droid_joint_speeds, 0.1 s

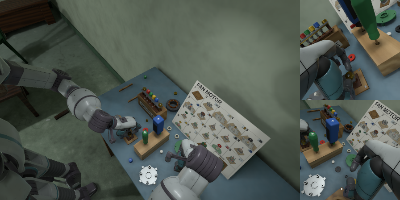R joints 22 43 1 109 69 -98 -12, 534 -360 201, -30 7 -95, 77 61 -20, 8, tips 24 38 133, 26 78 136, 9 54 92. L joints 41 26 -75 121 1 -97 79, 456 -56 49, 1 0 -100, -100 -7 -1, 11, tips 20 -36 133, 31 -78 135, 9 -56 87. Torso joints 563. Base. Camera 286 -554 999, 32 53 -79, 84 -55 -2

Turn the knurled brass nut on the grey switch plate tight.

[0.00, 0.00, 0.00, 0.00, 0.00, 0.00, 0.00, 0.94, 0.000, 0.000, 0.000, 0.000, 0.000, 0.000, 0.000, 0.000, 0.000, 0.00, 0.00, 0.00, 0.00, 0.00, 0.00, 0.00, 0.93, 0.003, -0.027, -0.005, 0.001, 0.029, -0.009, 0.000, 0.000, 0.000, 0.000, 0.000, 0.000, 0.00]
